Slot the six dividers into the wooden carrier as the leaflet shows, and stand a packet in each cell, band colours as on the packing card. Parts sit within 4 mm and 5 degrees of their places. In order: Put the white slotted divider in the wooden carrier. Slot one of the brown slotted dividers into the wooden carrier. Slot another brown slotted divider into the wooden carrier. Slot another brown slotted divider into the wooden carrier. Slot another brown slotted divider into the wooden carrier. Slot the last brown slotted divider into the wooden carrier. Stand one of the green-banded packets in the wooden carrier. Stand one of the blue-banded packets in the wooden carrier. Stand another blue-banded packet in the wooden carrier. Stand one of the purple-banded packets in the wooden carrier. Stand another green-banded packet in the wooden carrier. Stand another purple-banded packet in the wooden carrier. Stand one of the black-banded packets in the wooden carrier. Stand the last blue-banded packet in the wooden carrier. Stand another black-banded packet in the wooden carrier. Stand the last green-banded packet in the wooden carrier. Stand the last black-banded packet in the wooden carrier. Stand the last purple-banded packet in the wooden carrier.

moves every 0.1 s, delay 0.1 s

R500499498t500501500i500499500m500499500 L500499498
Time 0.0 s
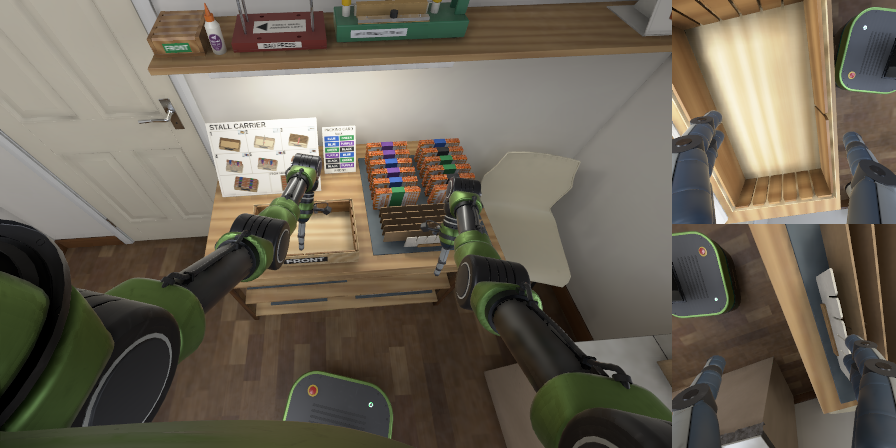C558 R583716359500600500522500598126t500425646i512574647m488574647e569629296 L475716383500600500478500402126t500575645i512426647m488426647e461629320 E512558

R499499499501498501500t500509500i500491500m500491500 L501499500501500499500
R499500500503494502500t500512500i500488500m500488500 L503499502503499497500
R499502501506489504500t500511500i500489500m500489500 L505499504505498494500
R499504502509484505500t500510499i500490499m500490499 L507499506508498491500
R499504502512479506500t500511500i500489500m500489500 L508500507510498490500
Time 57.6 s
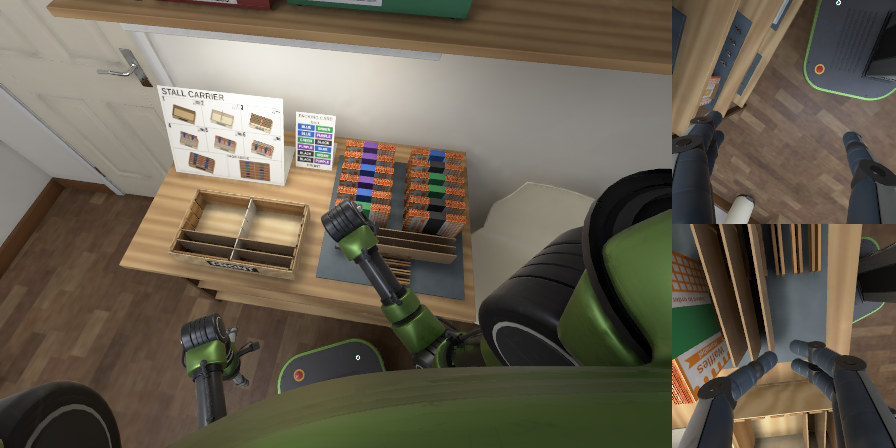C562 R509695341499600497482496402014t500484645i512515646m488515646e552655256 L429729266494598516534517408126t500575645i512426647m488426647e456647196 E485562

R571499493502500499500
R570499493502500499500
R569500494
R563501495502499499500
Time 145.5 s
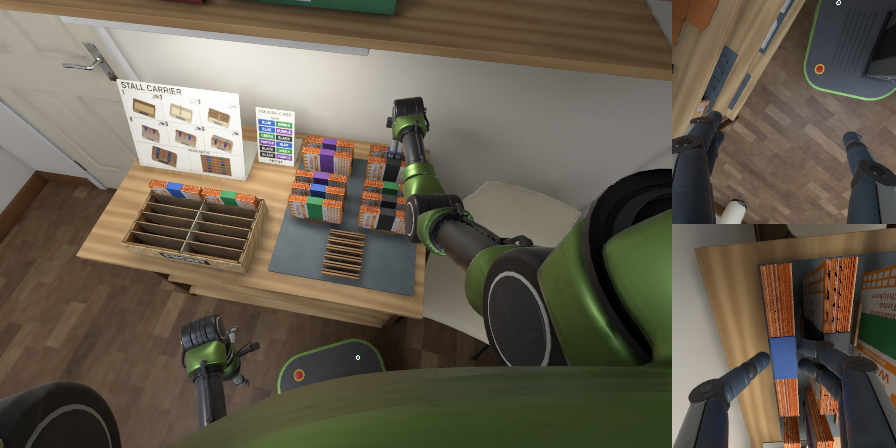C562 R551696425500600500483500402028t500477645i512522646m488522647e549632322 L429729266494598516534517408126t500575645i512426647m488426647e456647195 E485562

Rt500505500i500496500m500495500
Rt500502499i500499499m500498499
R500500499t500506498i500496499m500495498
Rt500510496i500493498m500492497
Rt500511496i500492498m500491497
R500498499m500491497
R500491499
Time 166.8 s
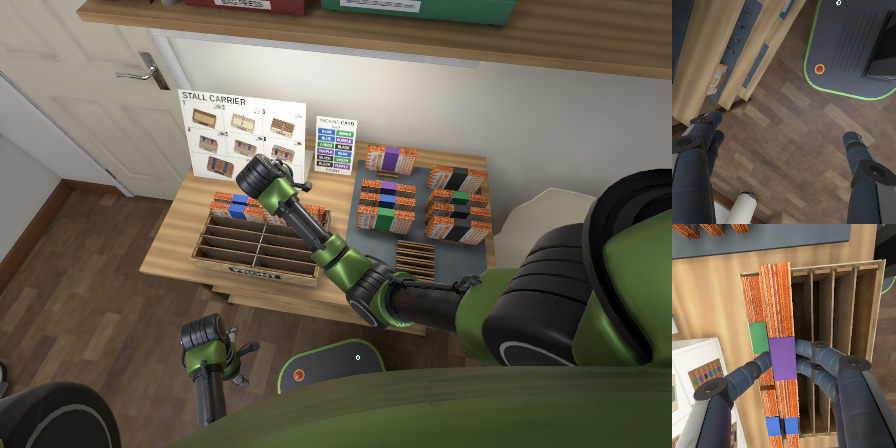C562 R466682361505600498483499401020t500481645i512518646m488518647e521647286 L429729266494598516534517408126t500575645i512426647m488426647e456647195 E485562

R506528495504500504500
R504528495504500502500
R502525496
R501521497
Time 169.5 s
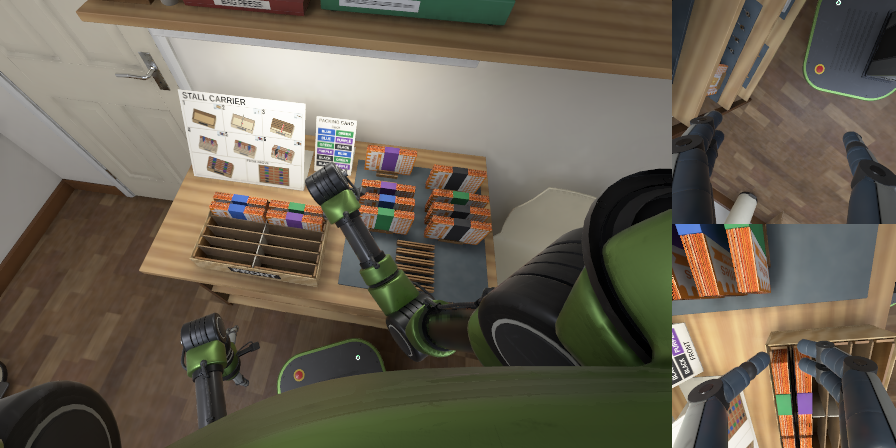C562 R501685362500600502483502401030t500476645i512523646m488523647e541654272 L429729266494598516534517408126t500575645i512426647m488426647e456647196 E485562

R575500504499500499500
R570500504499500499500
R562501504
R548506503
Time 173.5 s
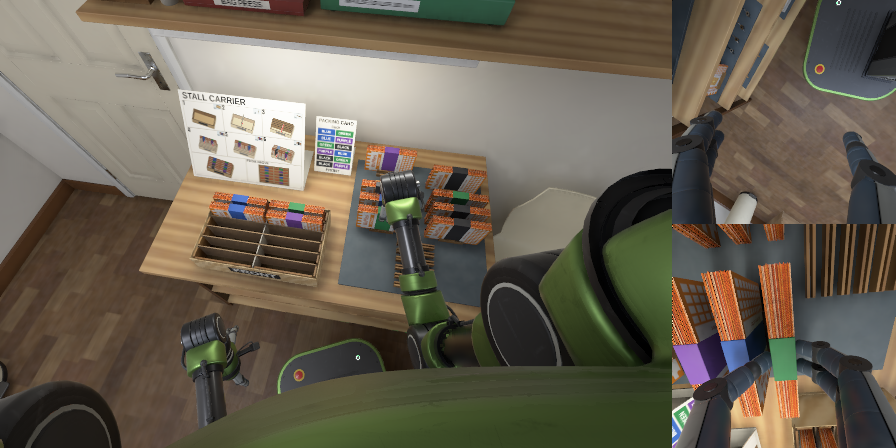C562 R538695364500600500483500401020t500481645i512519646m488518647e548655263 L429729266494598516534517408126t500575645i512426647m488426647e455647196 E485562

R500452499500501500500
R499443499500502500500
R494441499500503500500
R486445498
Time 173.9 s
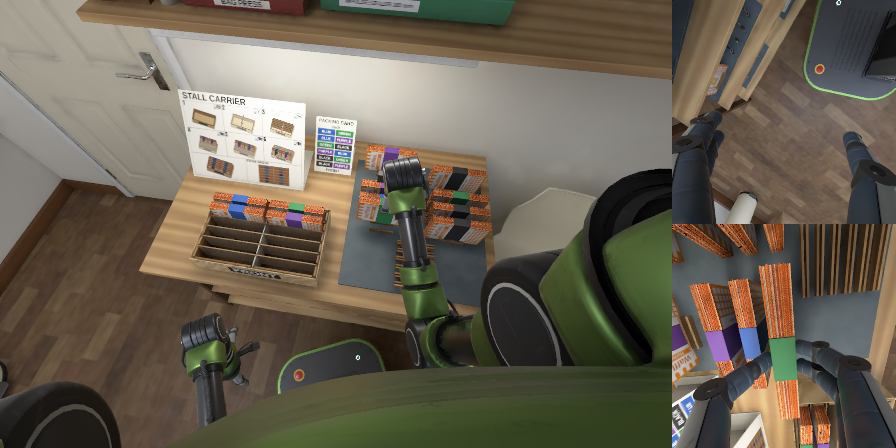C562 R538681364500600501482500402020t500481645i512518646m488518647e548655267 L429729266494598516534517408126t500575645i512426647m488426647e455647196 E485562

R471458497
R456473497
R442486496
R434493496
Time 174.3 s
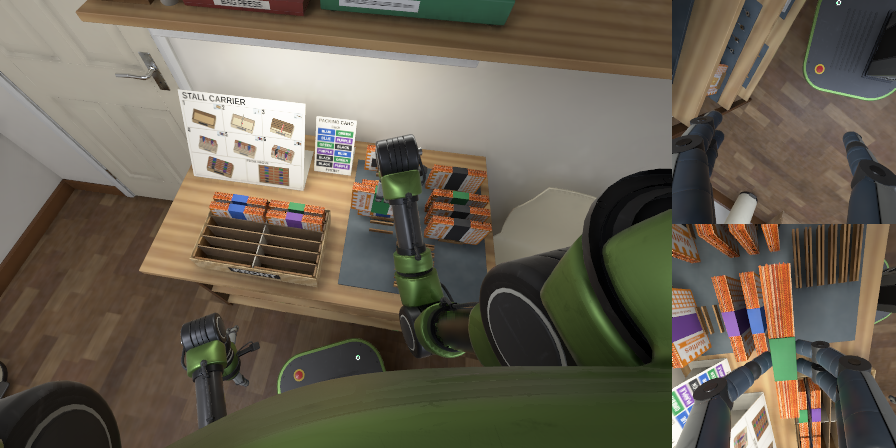C562 R530667364500600501480501402020t500481645i512518646m488518647e545654274 L429729266494598516534517408126t500575645i512426647m488426647e455647196 E485562

R429497495
R426498495
R425498495
R425498495500499501500
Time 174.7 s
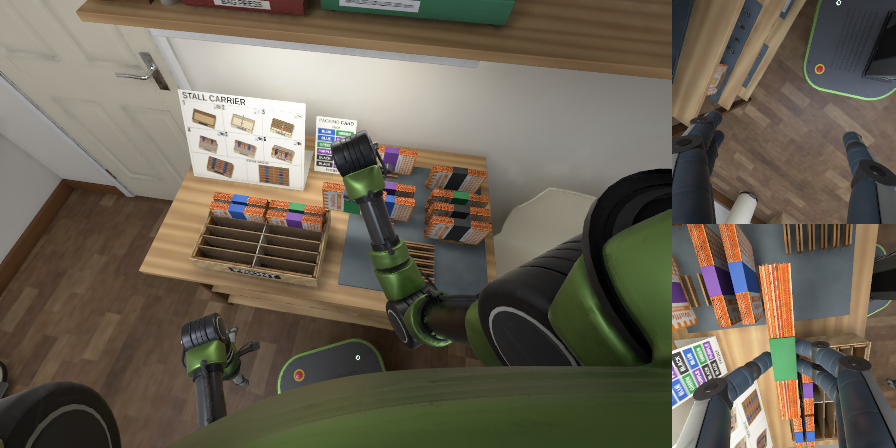C562 R509665363500600500480500402020t500481645i512518646m488518647e539653279 L429729266494598516534517408126t500575645i512426647m488426647e456647196 E485562

R425498495
R425499495500499502500
R426499495
R426499494
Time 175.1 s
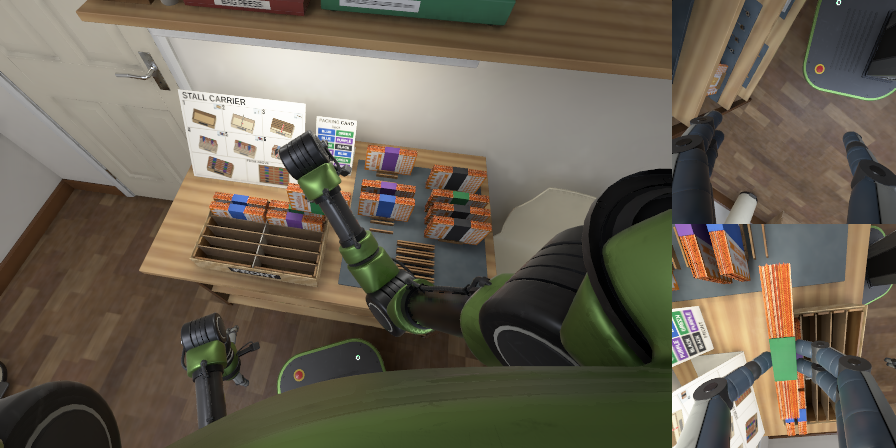C562 R485665362500600500481500402020t500481645i512518646m488518647e529650285 L429729266494598516534517408126t500575645i512426647m488426647e456647195 E485562

R426498494
R426498495
R426498495500499501500
R426498495i500491497
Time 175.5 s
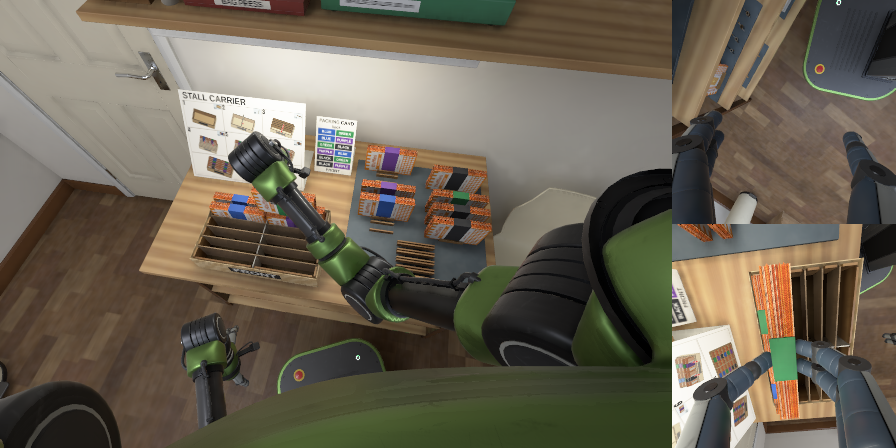C562 R461665361499600500481500402020t500481645i512518646m488518647e516644290 L429729266494598516534517408126t500575645i512426647m488426647e456647195 E485562

R428498495
R430498495
R438498495500500502500
R448499496
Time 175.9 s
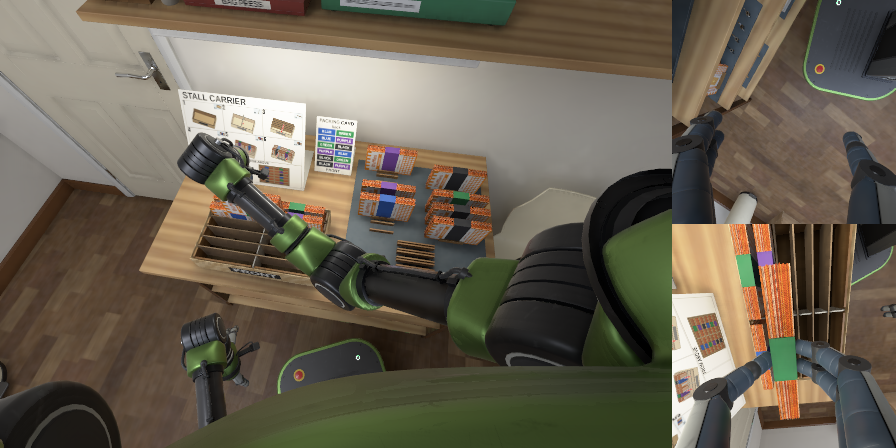C562 R438666360499600500482499402020t500481645i512518646m488518647e502635294 L429729266494598516534517408126t500575645i512426647m488426647e456647195 E485562

R463506497501499503500
R478514497501499504500
R491521498501500505500
R499523498501500505500
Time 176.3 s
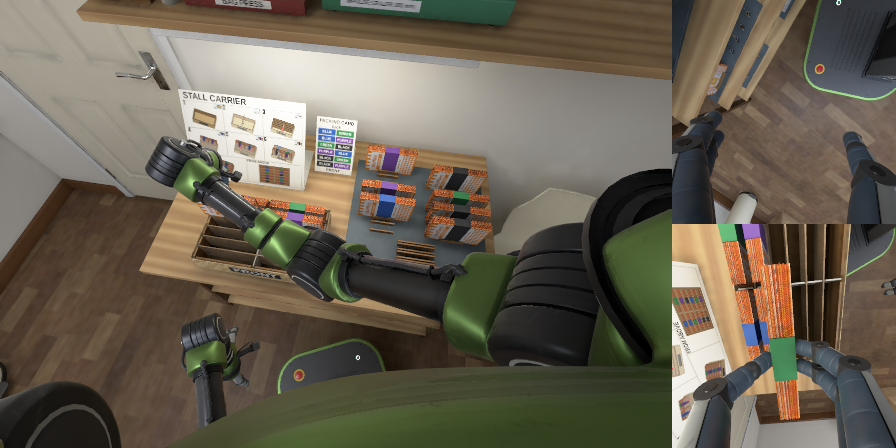C562 R423667359497600500482499402020t500481645i512518646m488518647e494628296 L430730266494598516534517408126t500575645i512426647m488426647e456647195 E485562

R502517498
hold
hold
R502500499500500501500
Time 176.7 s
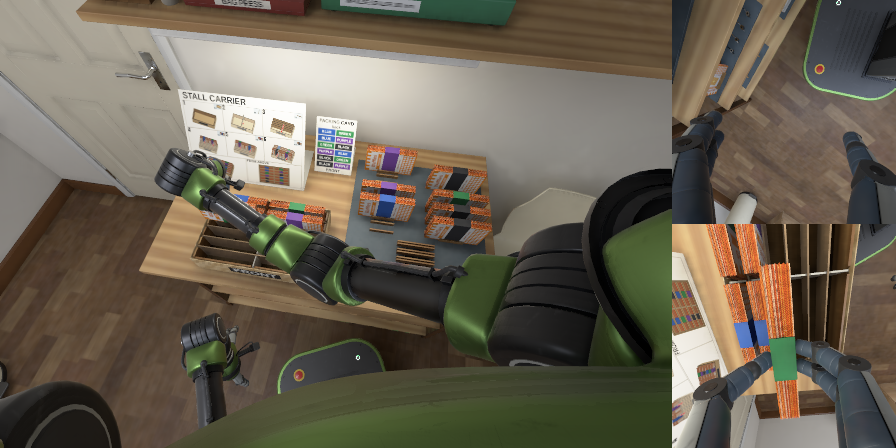C562 R422674359493600501482499402020t500481645i512518646m488518647e495630295 L430729266494598516534517408126t500575645i512426647m488426647e456647195 E485562

hold
R502499500
hold
R501504500
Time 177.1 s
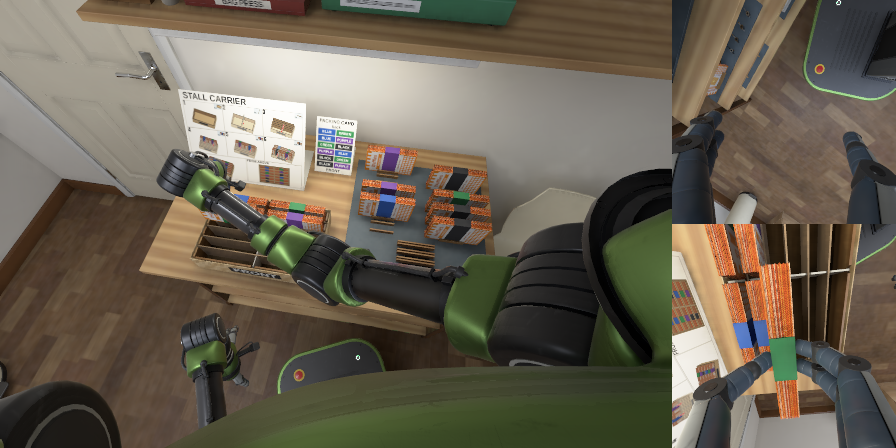C562 R423674359492600501483499402020t500481645i512518646m488518647e496630295 L430729266494598516534517408126t500575645i512426647m488426647e456647195 E485562

R501510500499500501500
R502514500
R504514500
R505512499
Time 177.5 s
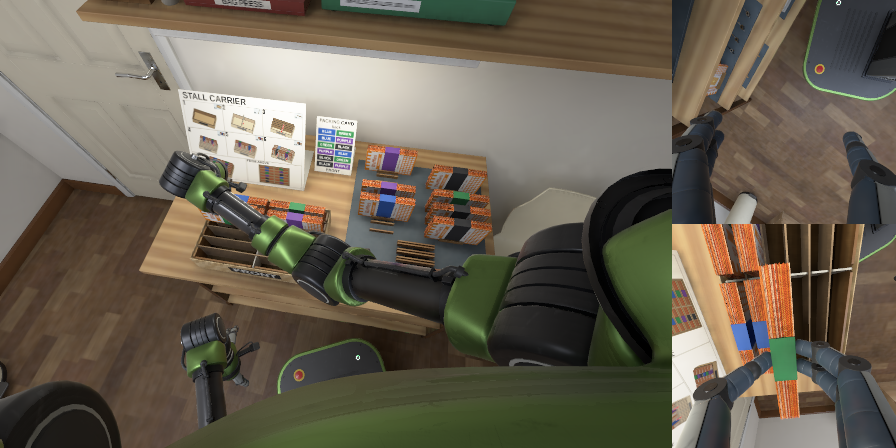C562 R423677359492600500482499402020t500481645i512518646m488518647e496630295 L430729266494598516534517408126t500575645i512426647m488426647e456647195 E485562

R505511499500500499500
R501513499500500498500
R497517499501500496500
R494521498502500494500
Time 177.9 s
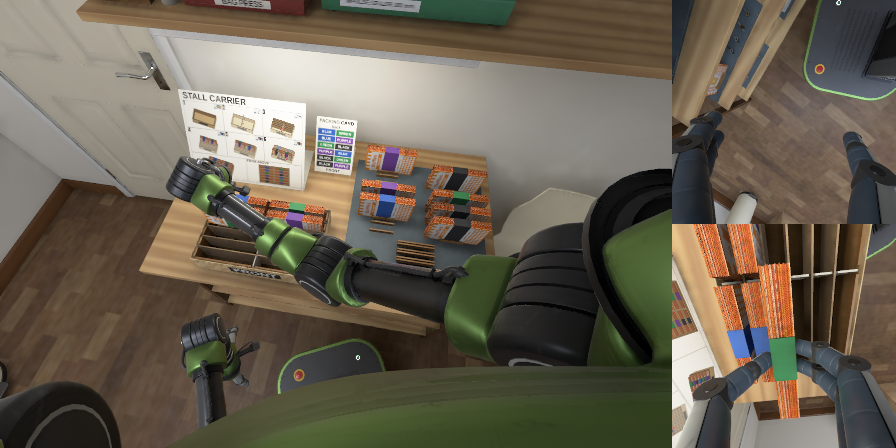C562 R423681359493600500482498402020t500481645i512518646m488518647e496631294 L429729266494598516534517408126t500575645i512426647m488426647e456647195 E485562

R493525497503500493500
R495527496503500495500
R498527496503500497500
R500524496
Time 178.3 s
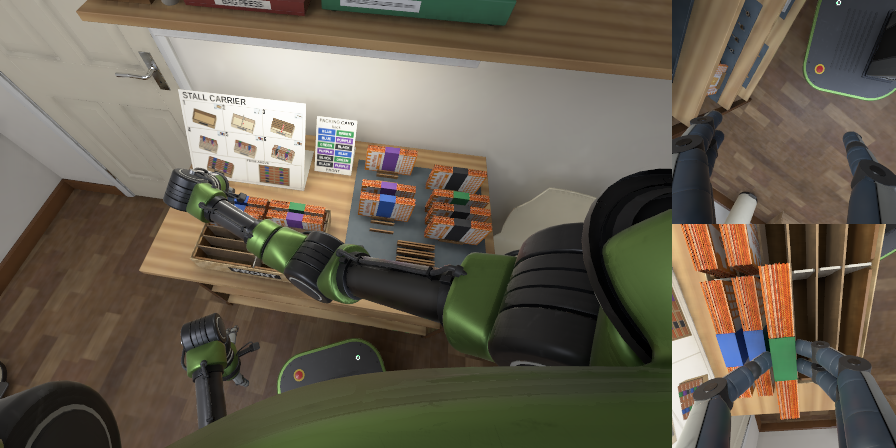C562 R422688359499600501482501402020t500481645i512518646m488518647e492627295 L430729266494598516534517408126t500575645i512426647m488426647e456647195 E485562

R501520497502500500500
R501512498
R501506499
hold
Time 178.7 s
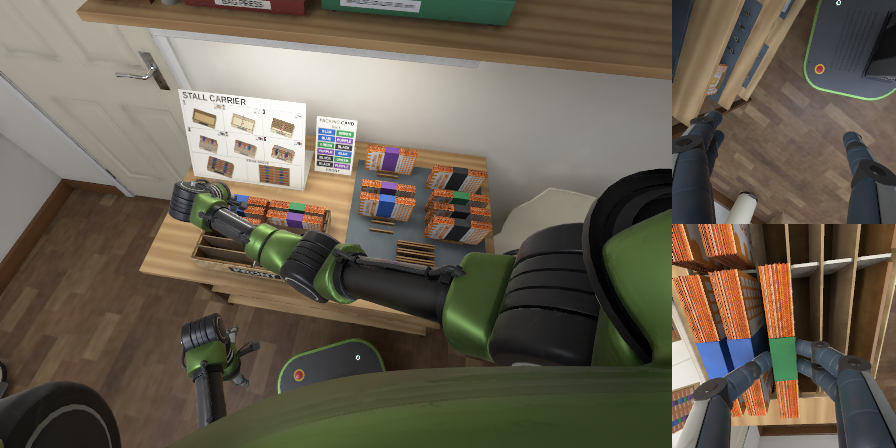C562 R421696358501600504482504402020t500481645i512518646m488518647e491626295 L430729266494598516534517408126t500575645i512426647m488426647e456647195 E485562

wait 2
Rt500506498i500493497m500494498
R501499500t500502499i500498499m500498499
Rt500499500i500501500m500501500
R501497500t500498500i500502500m500502500
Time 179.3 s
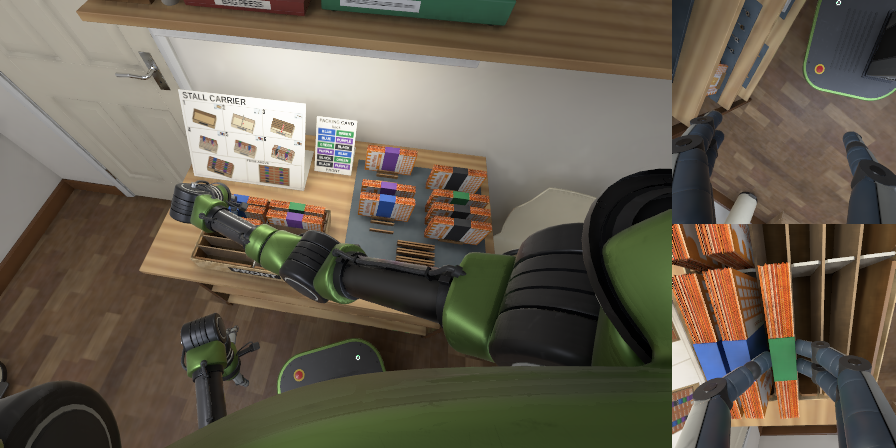C562 R421697358500600504482504402021t500480645i512518646m488518646e491626295 L429729266494598516534517408126t500575645i512426647m488426647e456647196 E485562

R501492499t500498500i500503500m500503500
R502486499t500498500
R505476500
R510469504
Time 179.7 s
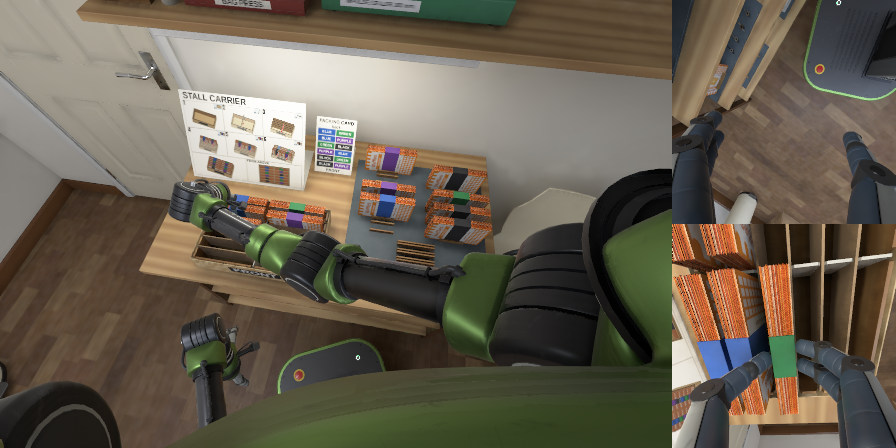C562 R421695358500600504482504402026t500478645i512521646m488521647e491626295 L430729266494598516534517408126t500575645i512426647m488426647e456647195 E485562

R523472511i500501500m500501500
R537480518m500501500
R550489526499500500500t500499500
R559495530
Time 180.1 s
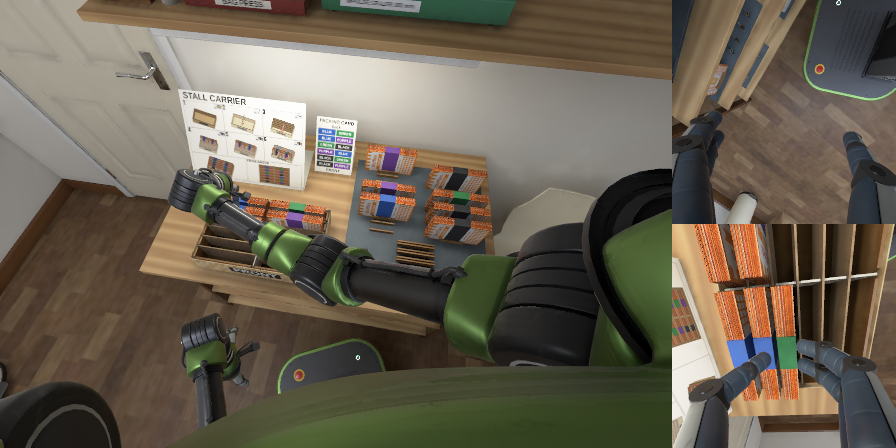C562 R427687361500600504482504402028t500477645i512522646m488522647e496630295 L430729266494598516534517408126t500575645i512426647m488426647e456647196 E485562

R564498533
R567499534
R568499535
R569499535499500500500
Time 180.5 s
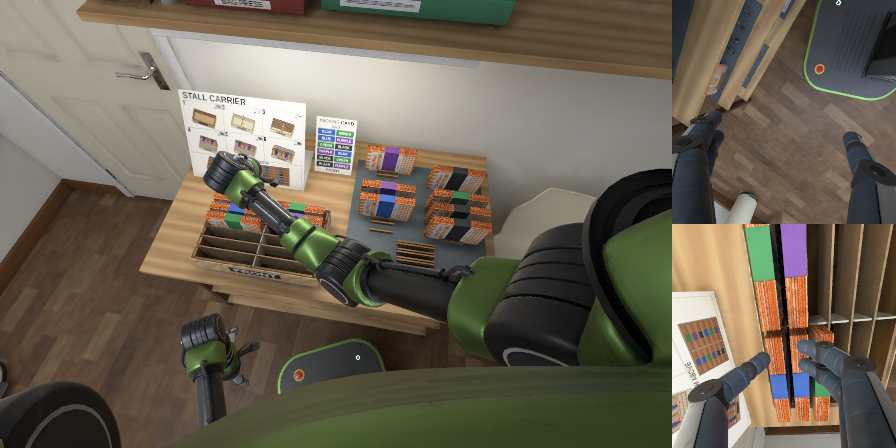C562 R445685371500600503482503402029t500476645i512522646m488523647e507637296 L429729266494598516534517408126t500575645i512426647m488426647e456647195 E485562

R569500535
R569500535
R569500535
R568499535
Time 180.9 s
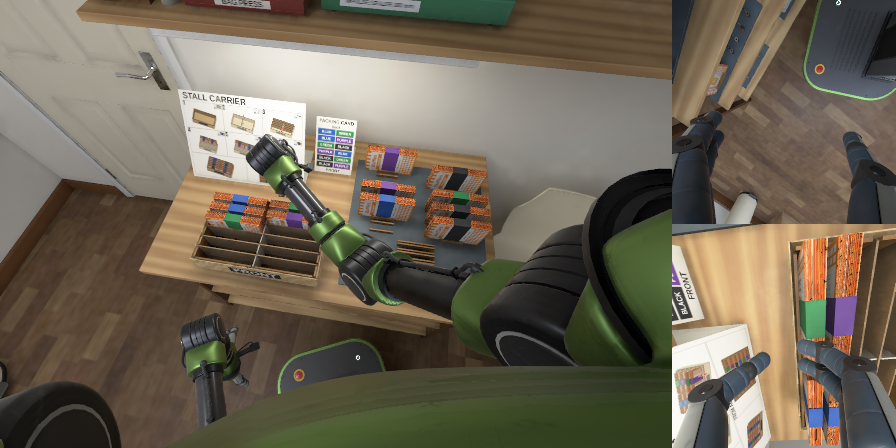C562 R467686382500600502483502402029t500476645i512522646m488523647e518641298 L429729266494598516534517408126t500575645i512426647m488426647e456647195 E485562

R568499535
R568499535500500500500
R568499535
R569499536
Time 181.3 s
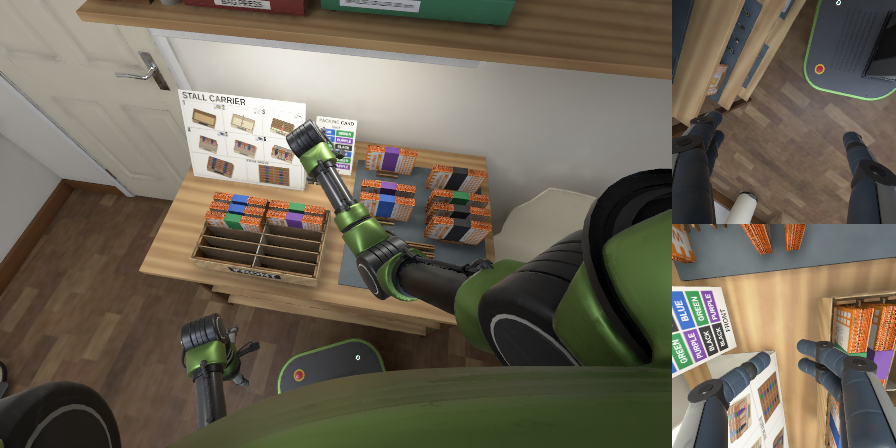C562 R488686394500600502483502402029t500476645i512522646m488523647e527643300 L429729266494598516534517408126t500575645i512426647m488426647e456647195 E485562

R569499536500500500500
R569499536
R568499535
R568499535500500500500
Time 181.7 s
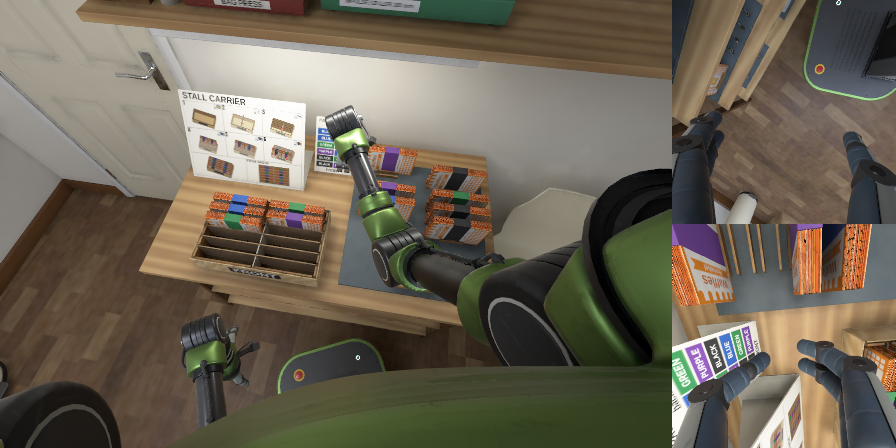C562 R510686405500600501483501402029t500476645i512522646m488523647e534642306 L429729266494598516534517408126t500575645i512426647m488426647e456647195 E485562

R567499534
R566499533
R562499532500500499500
R556501528
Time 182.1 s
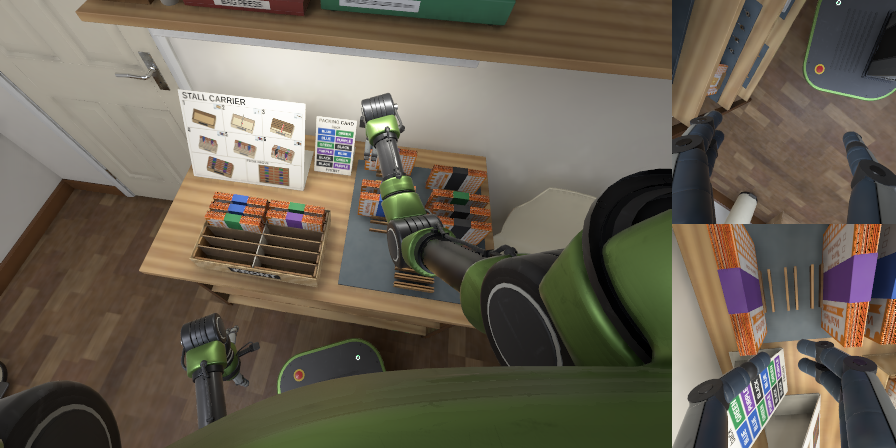C562 R531686416499600501483501401029t500476645i512522646m488523647e541638313 L429729266494598516534517408126t500575645i512426647m488426647e456647195 E485562

R544505522
R531509515500500500500
R517508508
hold
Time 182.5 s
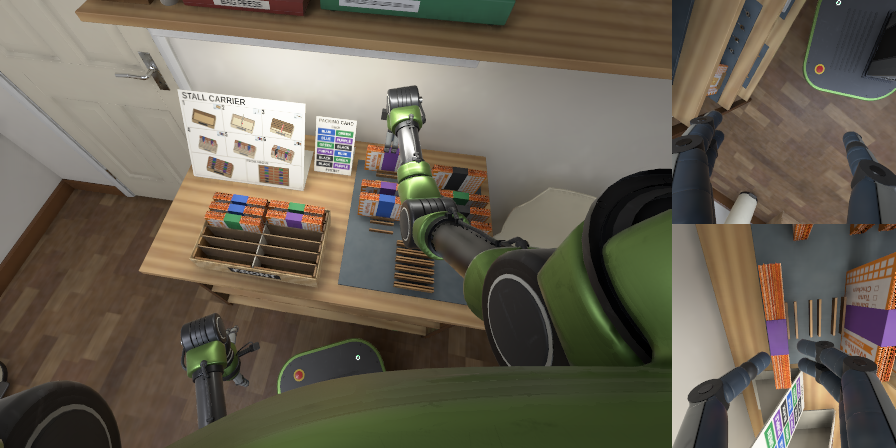C562 R547687424500600500483500401029t500476645i512522646m488523647e547633320 L429729266494598516534517408126t500575645i512426647m488426647e455647195 E485562

hold
R501499499
hold
hold
R500507499500501500500
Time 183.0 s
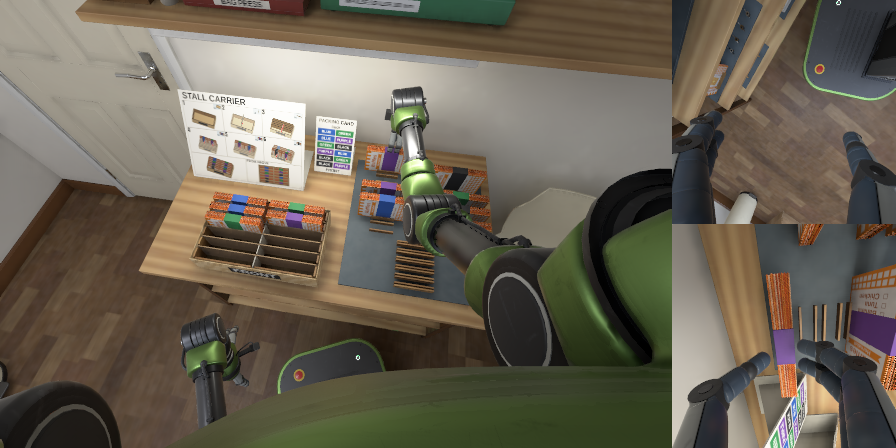C562 R549689425500600500483500401029t500476645i512522646m488523647e548632321 L429729266494598516534517408126t500575645i512426647m488426647e456647195 E485562

R499516498
R499521498
R499521499
R500515499
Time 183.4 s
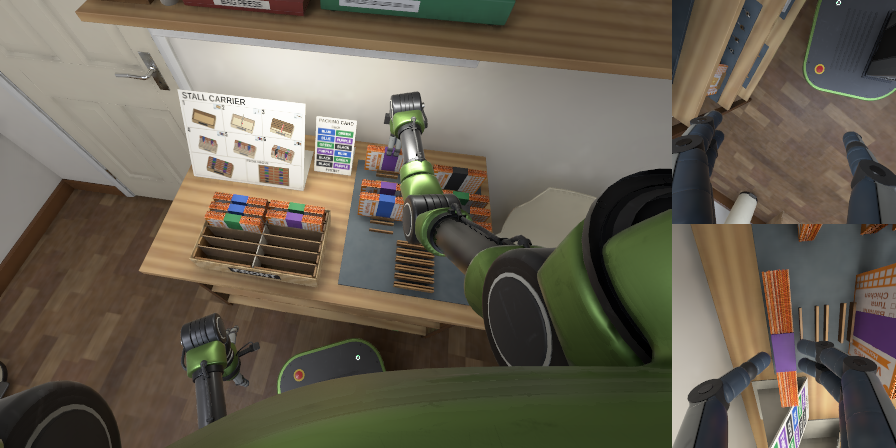C562 R549693425500600500482500402029t500476645i512522646m488523647e548632322 L429729266494598516534517408126t500575645i512426647m488426647e456647195 E485562

hold
hold
hold
hold
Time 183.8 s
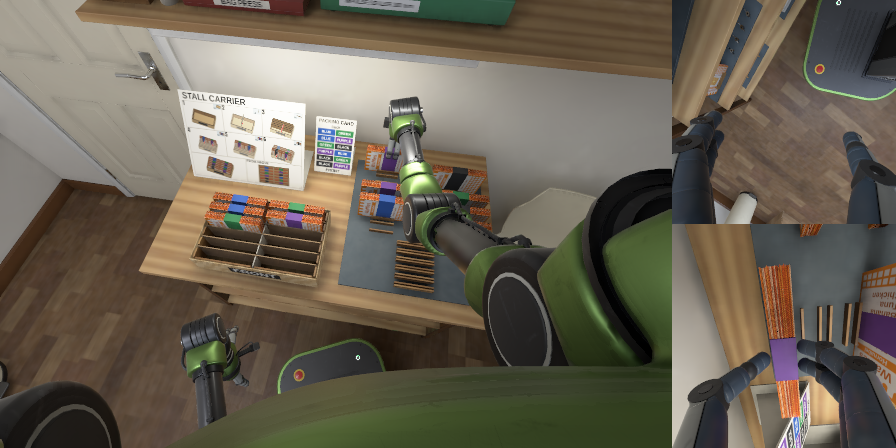C562 R549696425500600500482500402029t500476645i512522646m488523647e548631322 L429729266494598516534517408126t500575645i512426647m488426647e456647195 E485562

hold
Rt500503500i500496500m500495500
hold
Rt500503500m500495500
Rt500504501i500496501m500495500
Rt500499501i500496501m500500499
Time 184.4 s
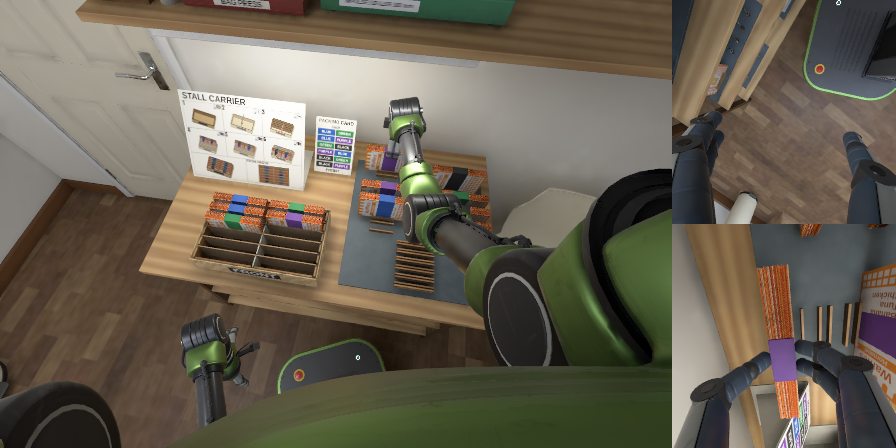C562 R549696425500600500482500402023t500479645i512519646m488519647e548632322 L429729266494598516534517408126t500575645i512426647m488426647e456647195 E485562

Rt500499500i500499500m500499500
Rt500504498i500498498m500496498
Rt500510496i500495497m500493498
Rt500512496i500493497m500491497
hold
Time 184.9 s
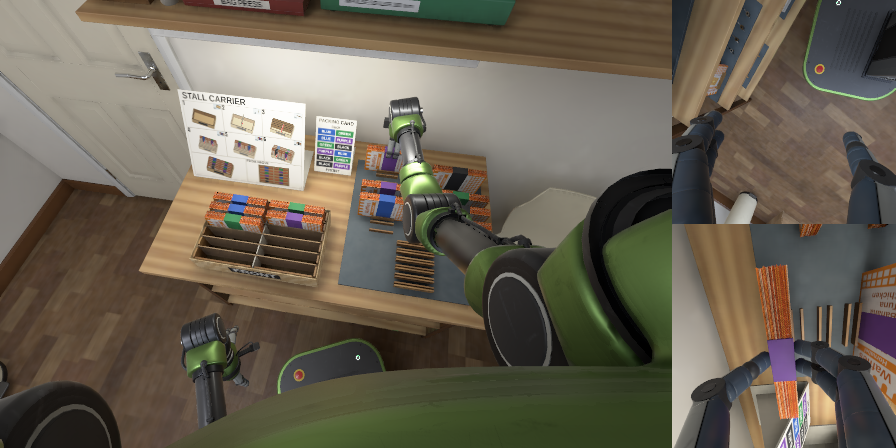C562 R549697425500600500482500402021t500479645i512518646m488518646e548632322 L429729266494598516534517408126t500575645i512426647m488426647e456647195 E485562

R500494499t500509497i500493498
R500486499
R499475498502500499500m500491497
R499466495504501499500
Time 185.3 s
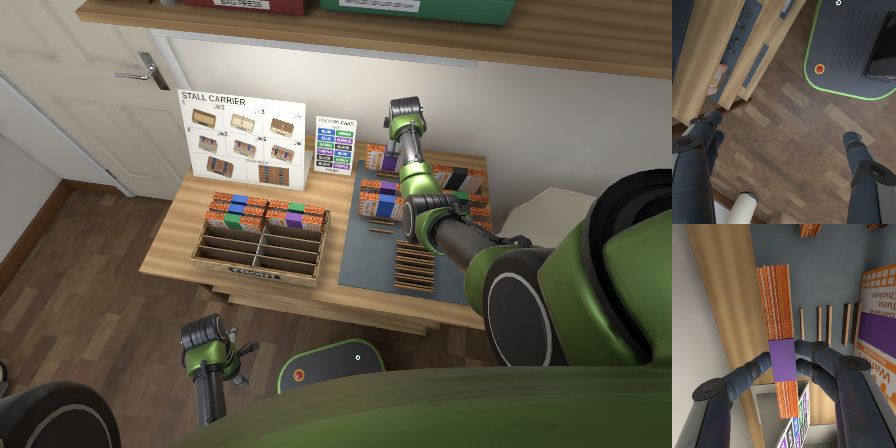C562 R549695425500600500482500402020t500480645i512518646m488518646e548632322 L429729266494598516534517408126t500575645i512426647m488426647e456647195 E485562

R498456491508501498500
R497446485513502498500
R493441480516502497500
R487442475516502497500
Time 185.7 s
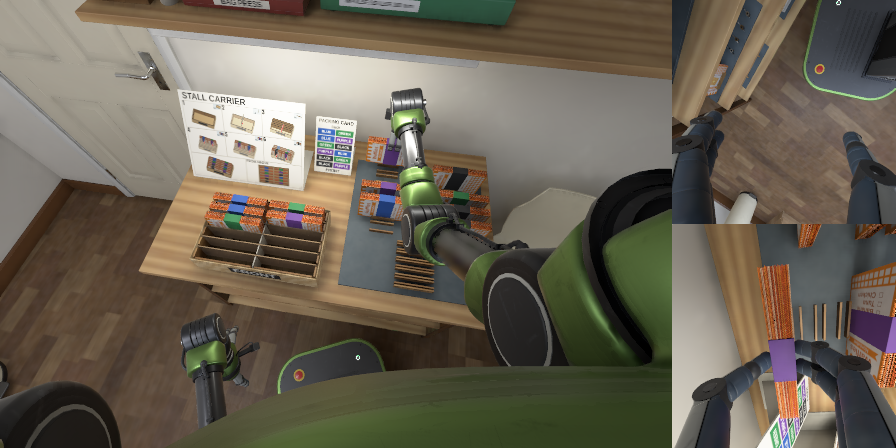C562 R549683423502600507481508402020t500480645i512518646m488518646e547636316 L429729265494598516534517408126t500575645i512426647m488426647e456647195 E485562

R476452472513502498500
R463467469
R451481468
R442491466499500500500
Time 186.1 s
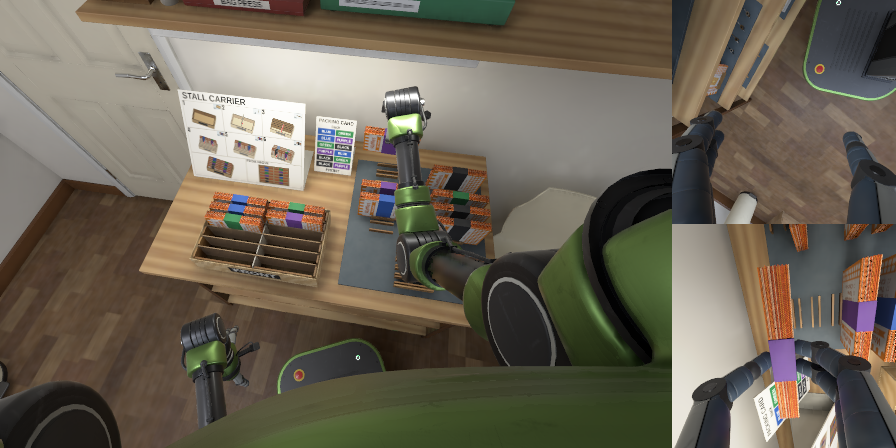C562 R542667416504597523479523405020t500480645i512518646m488518646e544643305 L429729266494598516534517408126t500575645i512426647m488426647e455647195 E485562

R437496464497499501500
R435498463496499501500
R434498463495499501500
R434498462495500501500
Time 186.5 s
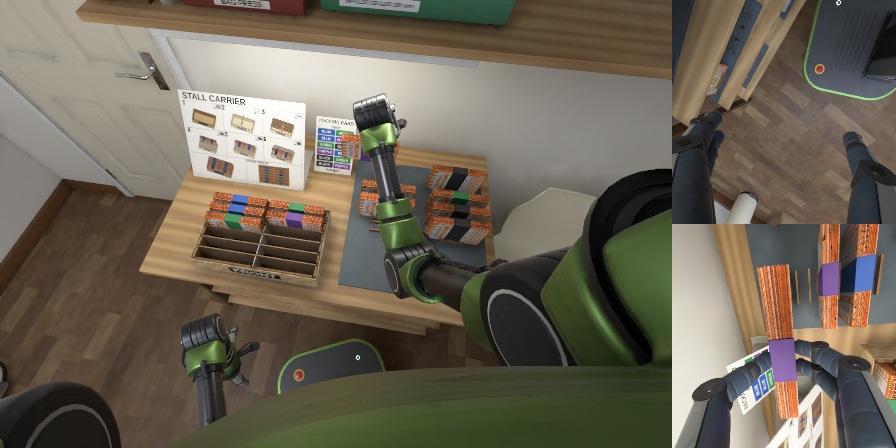C562 R523665405504598521480522405020t500480645i512518646m488518646e538646299 L429729266494598516534517408126t500575645i512426647m488426647e456647195 E485562

R434499462495500501500
R434499462496499501500
R433499463496499502500
R433498463496499502500
